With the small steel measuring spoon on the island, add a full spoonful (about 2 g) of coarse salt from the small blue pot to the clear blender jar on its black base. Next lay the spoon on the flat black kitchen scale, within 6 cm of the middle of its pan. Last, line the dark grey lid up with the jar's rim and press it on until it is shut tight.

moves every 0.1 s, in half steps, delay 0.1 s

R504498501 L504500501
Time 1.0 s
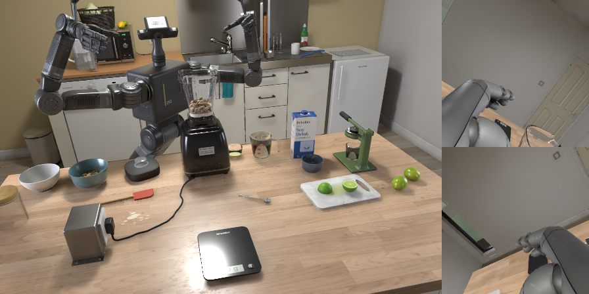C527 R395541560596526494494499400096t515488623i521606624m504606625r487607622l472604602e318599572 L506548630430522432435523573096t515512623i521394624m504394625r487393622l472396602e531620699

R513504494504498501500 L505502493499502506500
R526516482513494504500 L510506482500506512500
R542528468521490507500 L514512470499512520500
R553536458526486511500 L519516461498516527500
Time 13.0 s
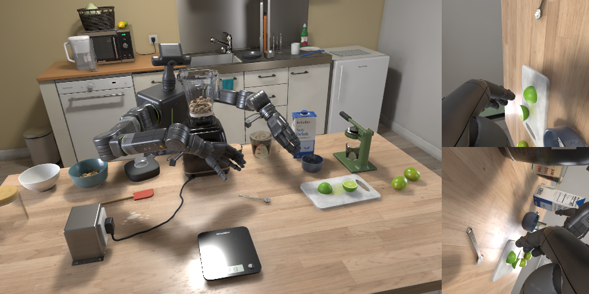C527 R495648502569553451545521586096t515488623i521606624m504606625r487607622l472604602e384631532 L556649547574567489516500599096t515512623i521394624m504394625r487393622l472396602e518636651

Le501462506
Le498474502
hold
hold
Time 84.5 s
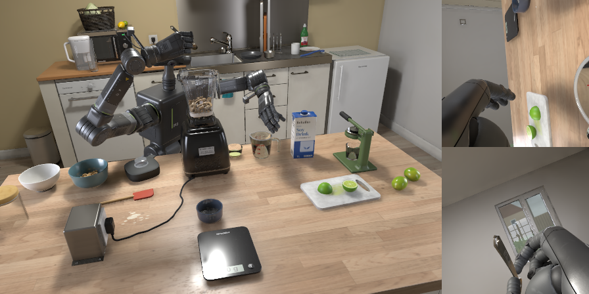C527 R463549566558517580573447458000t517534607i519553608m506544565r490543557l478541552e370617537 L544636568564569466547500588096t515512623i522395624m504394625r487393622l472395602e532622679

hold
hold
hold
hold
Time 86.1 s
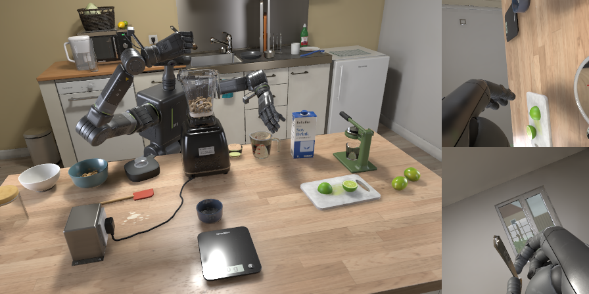C527 R463549566558517580573447458000t517534607i519553608m506544565r490543557l478541552e370617537 L544636568564569466547500588096t515512623i522395624m504394625r487393622l472395602e533622679

hold
hold
hold
hold
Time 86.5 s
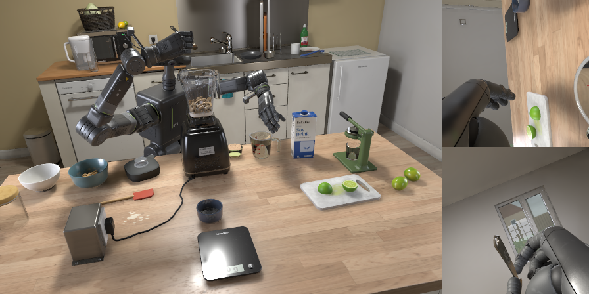C527 R463549566558517580573447458000t517534607i519553608m506544565r490543557l478541552e370617537 L544636568564569466547500588096t515512623i522395624m504394625r487393622l472395602e533622679

hold
hold
hold
hold
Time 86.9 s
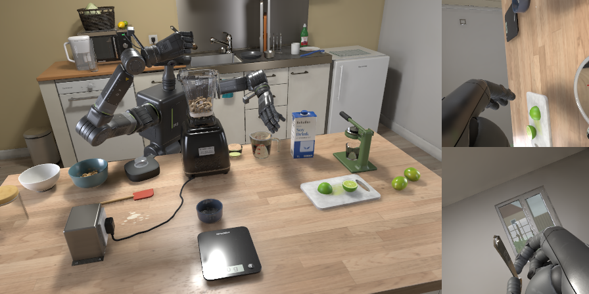C527 R463549566558517580573447458000t517534607i519553608m506544565r490543557l478541552e370617537 L544636568564569466547500588096t515512623i522395624m504394625r487393622l472395602e533622679

hold
hold
hold
hold
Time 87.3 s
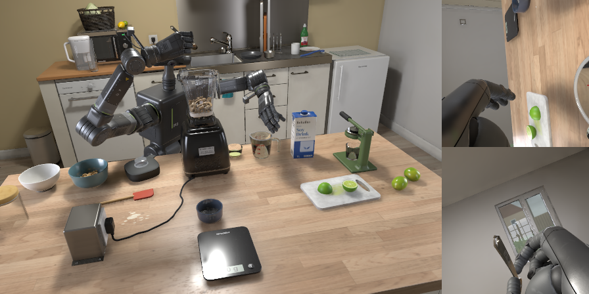C527 R463549566558517580573447458000t517534607i519553608m506544565r490543557l478541552e370617537 L544636568564569466547500588096t515512623i522395624m504394625r487393622l472395602e532622679

hold
hold
hold
hold
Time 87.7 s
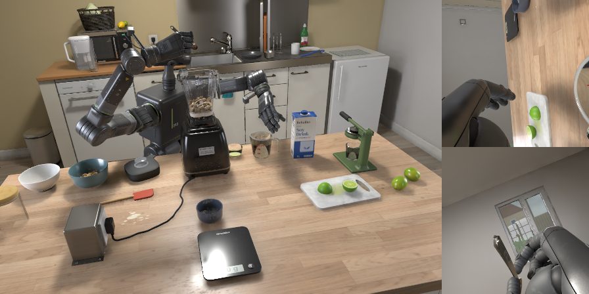C527 R463549566558517580573447458000t517534607i519553608m506544565r490543557l478541552e370617537 L544636568564569466547500588096t515512623i522395624m504394625r487393622l472395602e532622679

hold
hold
hold
hold
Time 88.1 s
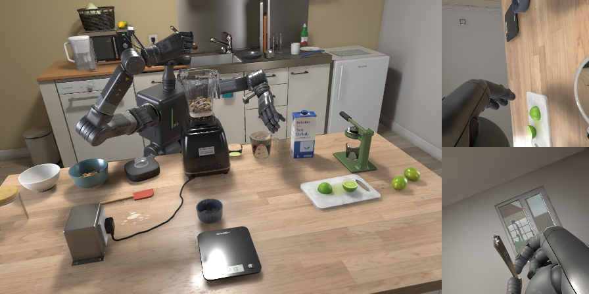C527 R463549566558517580573447458000t517534607i519553608m506544565r490543557l478541552e370617537 L544636568564569466547500588096t515512623i522395624m504394625r487393622l472395602e532622679

hold
hold
hold
hold
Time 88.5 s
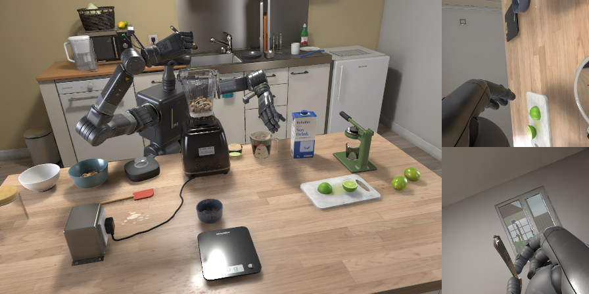C527 R463549566558517580573447458000t517534607i519553608m506544565r490543557l478541552e370617537 L544636568564569466547500588096t515512623i522395624m504394625r487393622l472395602e532622679

hold
hold
hold
hold
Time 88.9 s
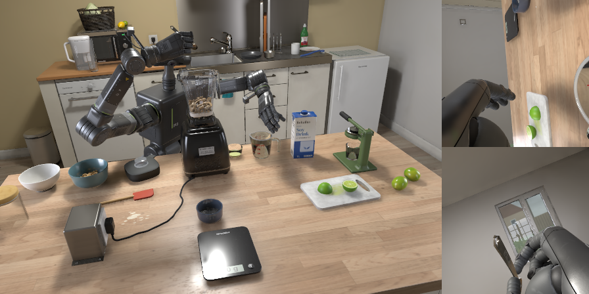C527 R463549566558517580573447458000t517534607i519553608m506544565r490543557l478541552e370617537 L544636568564569466547500588096t515512623i522395624m504394625r487393622l472395602e532622679

hold
Rt501505498i500497499l500500501
hold
hold
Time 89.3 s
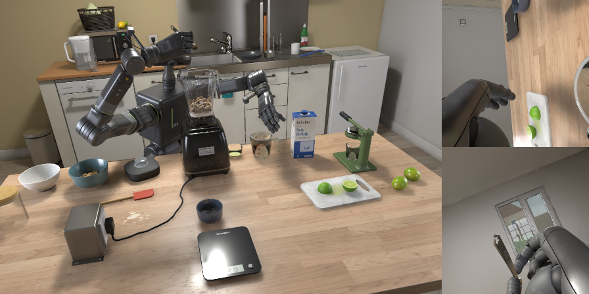C527 R463549566558517580573447458000t518535607i519554608m506544565r490543558l478541552e370617537 L544636568564569466547500588096t515512623i522395624m504394625r487393622l472395602e532622679

hold
R502512486493500505500
R507530463485498510500
R512542444478498515500
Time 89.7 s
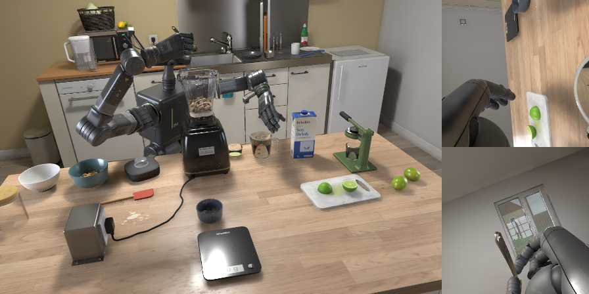C527 R464551563557521579575447460000t518535606i519554608m506544565r490543558l478541553e371617537 L544635568564569466547500588096t515512623i522395624m504394625r487393622l472395602e532622679

R517548433472500518500
R520550427471504520500
R520550423469508521500i501496497e524478501
R520550423469510521500t501505498i501495497l501500499
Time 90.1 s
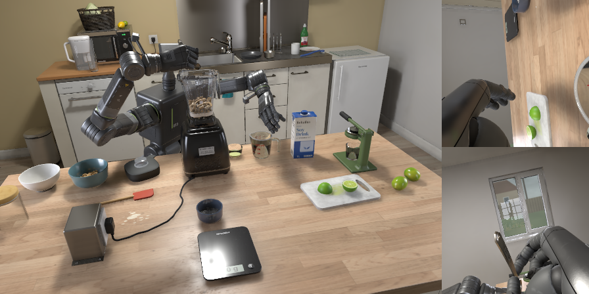C527 R468564547554544572582451469000t518535606i519554608m506544565r490543558l478541553e376617536 L544636568564569466547500588096t515512623i522395624m504394625r487393622l472395602e532622679

R518550425469512521500t501506497i501494496m500501499r500500499
R516554425470516518500t501507496
R514558425470516518500t501508496i502493496m500501498r500500498l500500499
R510562428470516518500t501508496
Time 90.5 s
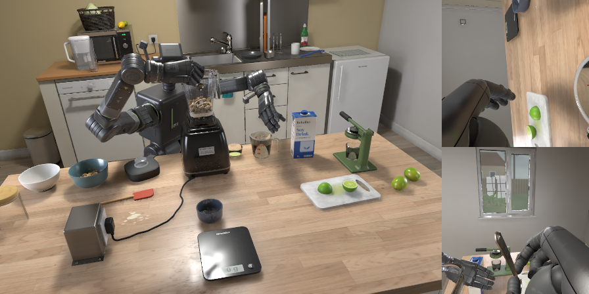C527 R471576529552566554585456472000t518535606i519553608m506545564r490543557l479541552e381613536 L544636568564569466547500588096t515512623i522395624m504394625r487393622l472395602e533622680

R508564430468516519500t501507497i501493496
R505568431468516519500
R503570433470514518500t501505498i500494497r500501500e496504501
R503574435471514520500t501504498i501495497l500501500
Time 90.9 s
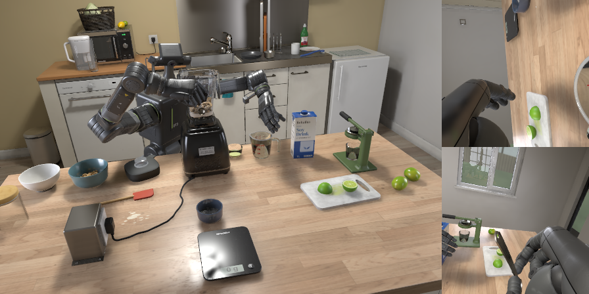C527 R473590514547581534588461471000t518536606i519553608m506545563r490543556l478541551e383614536 L544636568564569466547500588096t515512623i522395624m504394625r487393622l472395602e533622680

R503572435469512521500t501504499i501496498m500500501
R505574435469512521500i501495497
R505576435471512522500r500499501l501499501
R505574437471510524500
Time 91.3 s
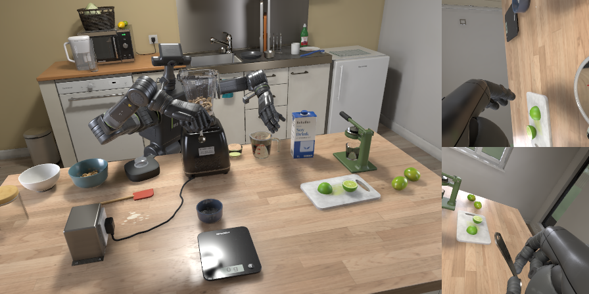C527 R473608497536593510590468471000t518535606i519554608m506545563r490543556l478542551e383615535 L544635568564569466547500588096t515512623i522395624m504394625r487393622l472395602e533622680

R507572436471508524500t501506497i501494497r499500500l501500500
R509570436471510524500t501507496i501494496r500501499
R511570436471510524500t501508496i501493496m500500499e526504498
R513570434471510524500t501508496i501492495e536502497
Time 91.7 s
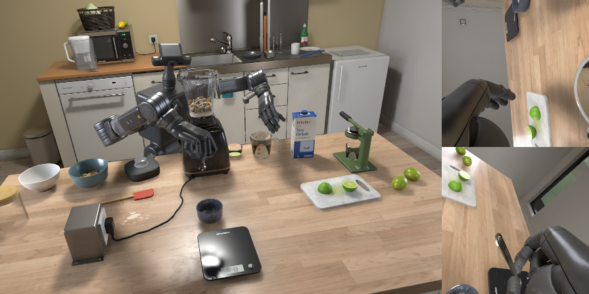C527 R475627480516598485593480470000t518535606i520553608m506545563r490543556l478542551e387618534 L544636568564569466547500588096t515512623i522395624m504394625r487393622l472395602e533622680

R513568434473510524500e542506498
R517570433473510524500e550510499
R519568433471512522500
R519570433471512524500
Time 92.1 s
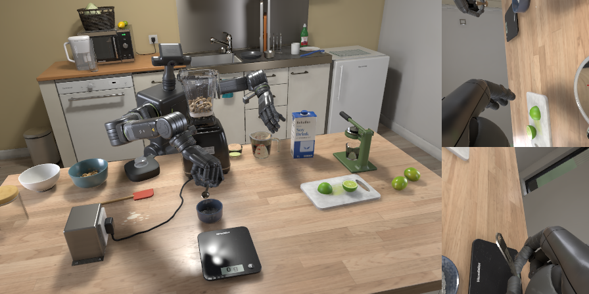C527 R477641465499595468594490467000t518535606i520553608m506545563r490543556l478542551e396619534 L544636568564569466547500588096t515512623i522395624m504394625r487393622l472395602e533622680

R521568432471512522500
R523572434471514520500
R522576438471514520500
R518570453476512515500
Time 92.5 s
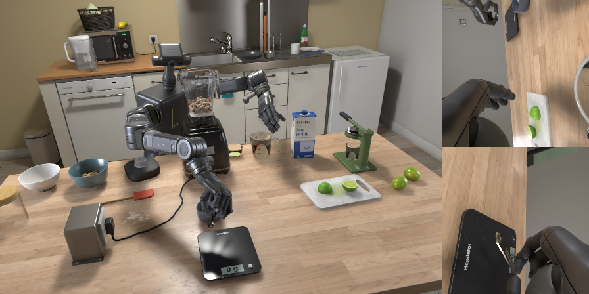C527 R481659447477582448591499458000t518535606i520553608m506545563r490543556l478542551e411624535 L544635568564569466547500588096t515512623i522395624m504394625r487393622l472395602e533622680

R512556470483508508500
R504540485488506504500
R502528498t501506498i501493496
R498518502t500504499i500495498
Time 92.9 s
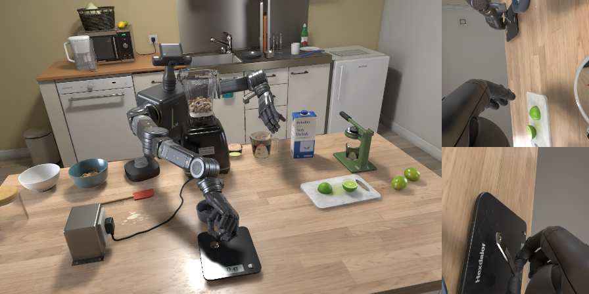C527 R483669441469575441588500453000t518535606i520553608m506545563r490543556l478542551e425632538 L545636568564569466547500588096t515512623i522395624m504394625r487393622l472395602e533622680

R499514506498500500500t501503499i500496498m500499501
R499508506m500499502r500499501l500499501
R499506504
R499502504
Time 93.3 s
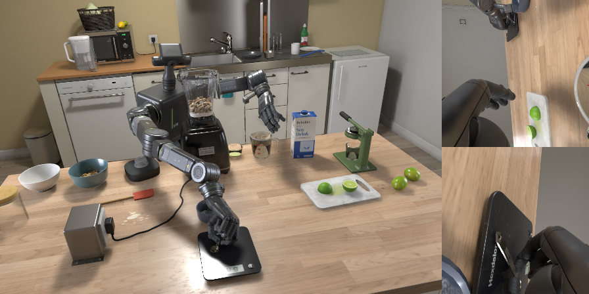C527 R483673440468573440588500453000t518535607i519553608m506544563r490543556l478542551e425634538 L544635568564569466547500588096t515512623i522395624m504394625r487393622l472395602e533622680

hold
hold
hold
hold
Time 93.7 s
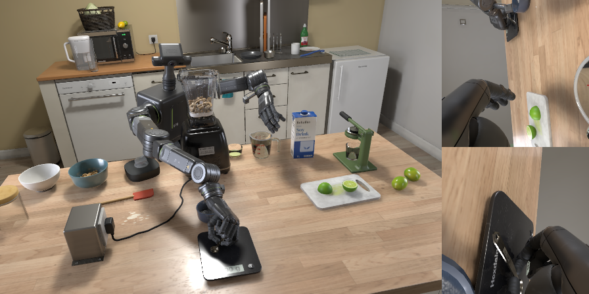C527 R483674440468574440588500453000t518535607i519553608m506544564r490542557l478541552e425635538 L544635568564569466547500588096t515512623i522395624m504394625r487393622l472395602e533622680

R497496506
hold
hold
hold
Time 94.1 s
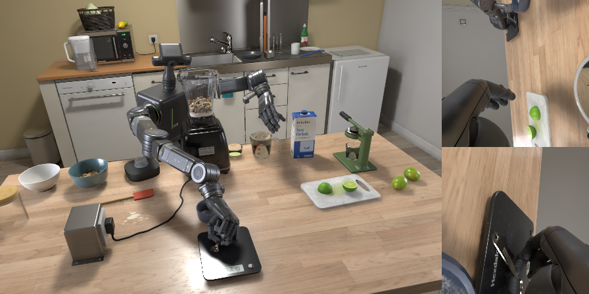C527 R483674440468574440588500453000t518535607i519553608m506544564r490542557l478541552e424634537 L544636568564569466547500588096t515512623i522395624m504394625r487393622l472395602e533622680

hold
hold
hold
hold
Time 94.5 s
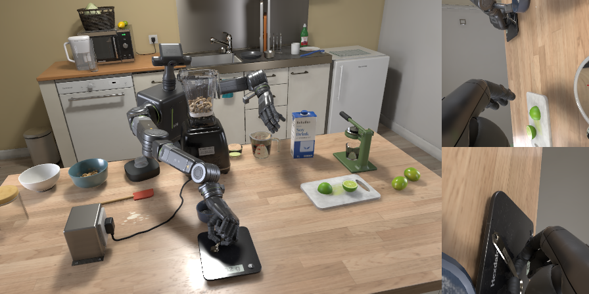C527 R483674440468574440588500453000t518535607i519553608m506544564r490542557l478541552e424634537 L544636568564569466547500588096t515512623i522395624m504394625r487393622l472395602e533622680

hold
hold
hold
hold
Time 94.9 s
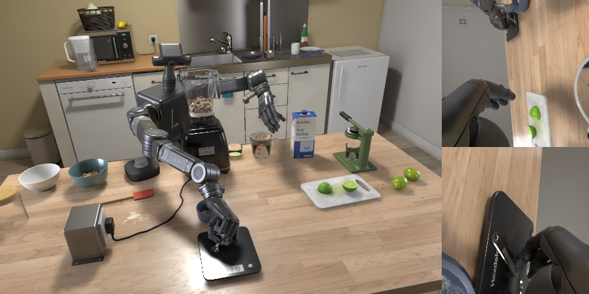C527 R483674440468574440588500453000t518535607i519553608m506544564r490542557l478541552e424634537 L544635568564569466547500588096t515512623i522395624m504394625r487393622l472395602e533622680

hold
hold
hold
hold
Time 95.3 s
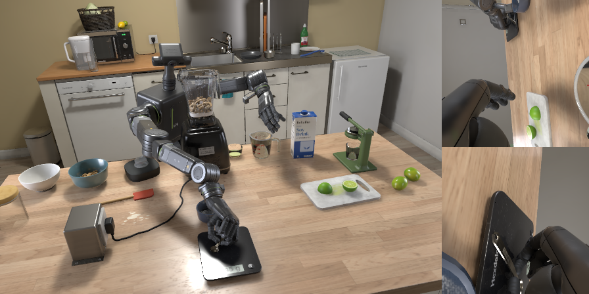C527 R483674440468574440588500453000t518535607i519553608m506544564r490542557l478541552e424634537 L544635568564569466547500588096t515512623i522395624m504394625r487393622l472395602e533622680

hold
hold
hold
hold
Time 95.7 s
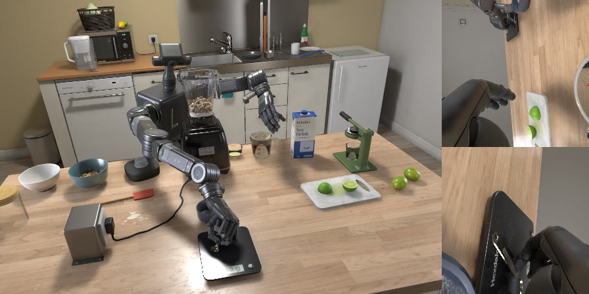C527 R483674440468574440588500453000t518535607i519553608m506544564r490542557l478541552e424634537 L544635568564569466547500588096t515512623i522395624m504394625r487393622l472395602e533622680

hold
Rt499504498i501496497m500500501r500500501
hold
hold
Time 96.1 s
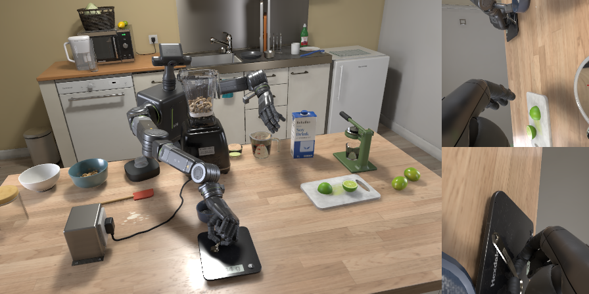C527 R483674440468574440588500453000t517535606i519553608m506544565r490542558l478541552e424634537 L544636568564569466547500588096t515512623i522395624m504394625r487393622l472395602e533622680

hold
hold
hold
Rt501503499i501497498
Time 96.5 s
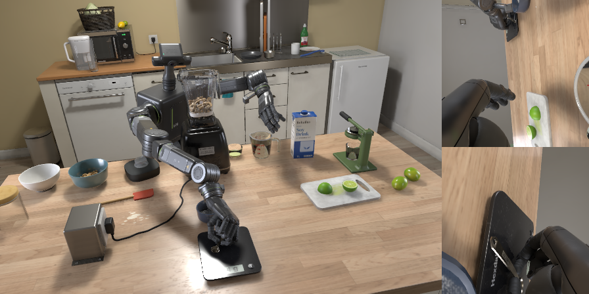C527 R483674440468574440588500453000t517535606i519553607m506544565r490542558l478541552e424634537 L544636568564569466547500588096t515512623i522395624m504394625r487393622l472395602e533622680

Rt500501500i500499500
Rt500499500i500501500
Rt500498500
Rt500498500i500502500
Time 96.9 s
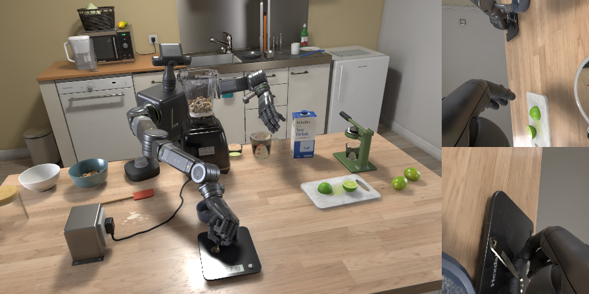C527 R483674440468574440588500453000t517534607i519554608m506544565r490542558l478541552e424634537 L544635568564569466547500588096t515512623i522395624m504394625r487393622l472395602e533622680

Rt500497500i500502499
Rt500494500i499508500m500500502r500499502l500500501
Rt500495500i498509500m500499505r500498503l500499504
Rt501499500m500500506r500498504
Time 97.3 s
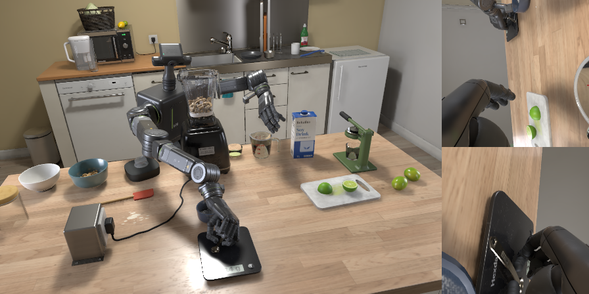C527 R483674440468574440588500453008t517529607i519560607m506544566r490542559l478541553e424634537 L544636568564569466547500588096t515512623i522395624m504394625r487393622l472395602e533622680

Rm500500506r500498503l500500502
Rr500499503l501500502
R497488506
R497478506t500497500i500503500m500500501r500500502l500500502
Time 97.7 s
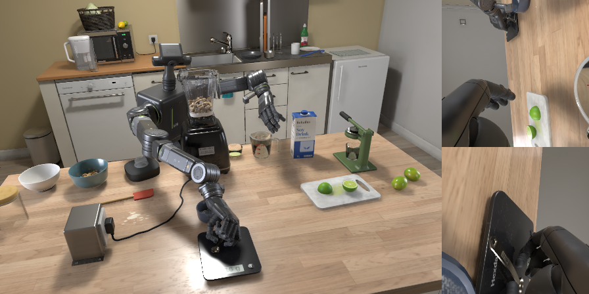C527 R483674440468574440588500453010t518529607i517565608m506544573r490539563l478540557e424634537 L544636568564569466547500588096t515512623i522395624m504394625r487393622l472395602e533622680

R497464508500498500500t499491500i499509500m500500501l500500502
R496458513498492500500t497488502i498514501r500501502e481474493
R489462526496482501500t497485508i498516509l501499502
R481470537494472501500t498485514i498517517l500499501
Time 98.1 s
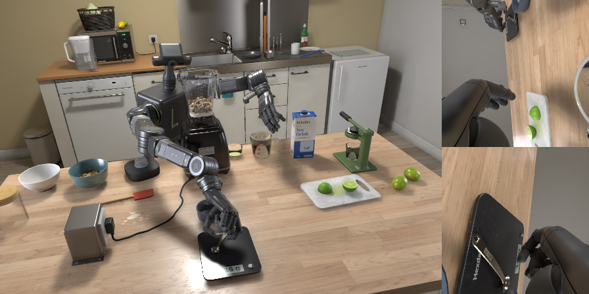C527 R483668441470573439589500455022t517521607i517573608m506544574r490540565l478540559e421630537 L544635568564569466547500588096t515512623i522395624m504394625r487393622l472395602e533622680

R476474544492468503500t501482515i499517515
R476476548491466505500t502481509i501515507
R479476551491464505500t502482503i501510501
R477472550491464505500t500489499i501509498l501500500
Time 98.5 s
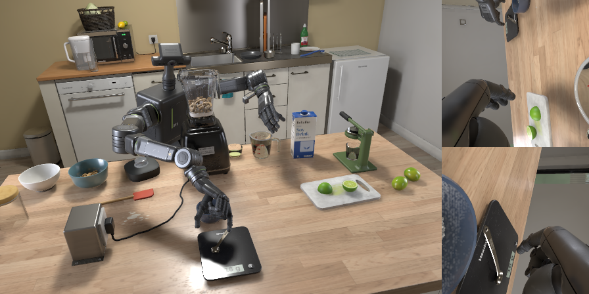C527 R479662451485568428598500480060t516496624i515598625m506544574r490540566l478539560e400626532 L544635568564569466547500588096t515512623i522395624m504394625r487393622l472395602e532622680

R476470548491464505500t499494499
R476470548491464505500i500503499
R475470550491464505500t499499500
R475472550491466505500e443502510 Le499502496
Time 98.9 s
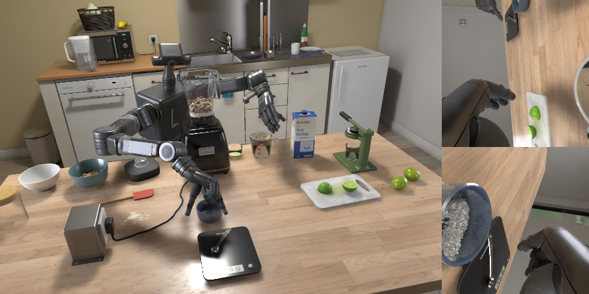C527 R474656461503562422600504507071t516488623i515603625m506544574r490540566l479539560e383627532 L544635568564569466547500588096t515512623i522395624m504394625r487393622l472395602e533622680

R476472548491464505500
R476472548493464505500
R476474548494464503500
R478478547494462501500
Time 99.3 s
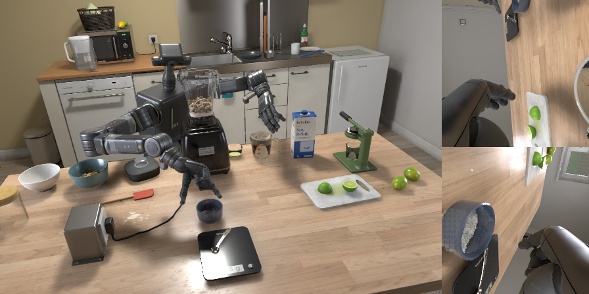C527 R470651469520558421595508529072t515488623i515606624m506544574r490540566l479539560e370628535 L544636568564569466547500588096t515512623i522395624m504394625r487393622l472395602e533622680

R484484543496462501500
R489492540500464500500
R495502533506464497500
R498512527510464499500
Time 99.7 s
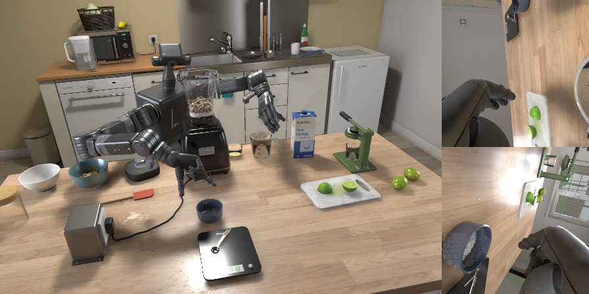C527 R467648480543556429582509557072t515488623i515606624m506544574r490540566l479539560e363632537 L544635568564569466547500588096t515512623i522395624m504394625r487393622l472395602e533622680

R503522520512466498500
R508528513514470498500
R507534507512476500500
R507536505508480501500
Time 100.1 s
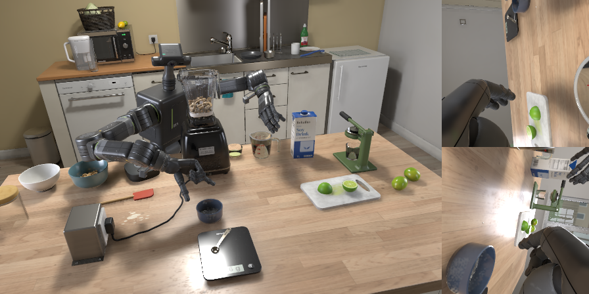C527 R469654484559561447566502575072t515488623i515606624m506544574r490540566l479539560e365633536 L544636568564569466547500588096t515512623i522395624m504394625r487393622l472395602e533622680

R503524504504488501500
hold
R501496504500500500500
hold
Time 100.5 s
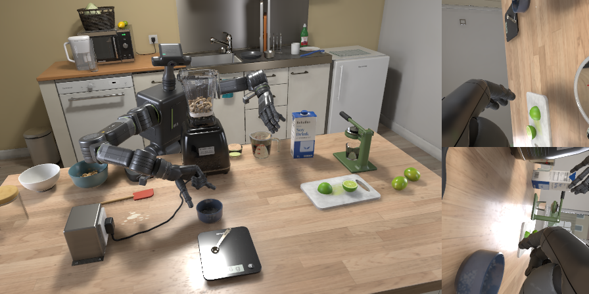C527 R469659484562563453560500580072t515488623i515606624m506544574r490540566l479539560e368634535 L544636568564569466547500588096t515512623i522395624m504394625r487393622l472395602e533622680

hold
Rm500500501
Ri503500500m499501514
R498496502i506500501m498512535
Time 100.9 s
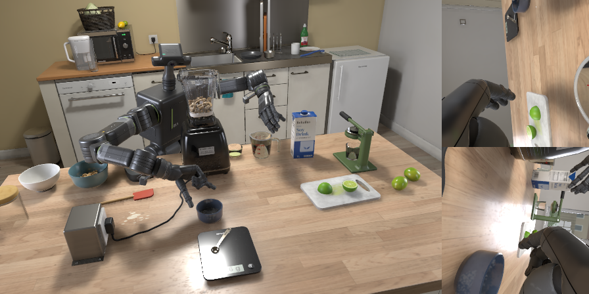C527 R470659484562563453560500580072t515488623i515606624m506544575r490540566l479539560e368634535 L544635568564569466547500588096t515512623i522395624m504394625r487393622l472395602e533622680

Ri507501500m499542547
Ri505502500m501555535
Ri503501500m502549516
Rm501527502
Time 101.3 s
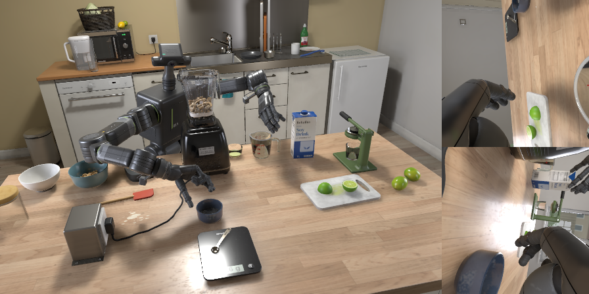C527 R470659484562563453560500580094t515488623i523606624m505589625r490540566l479539560e368634535 L544635568564569466547500588096t515512623i522395624m504394625r487393622l472395602e533622680

hold
hold
hold
hold
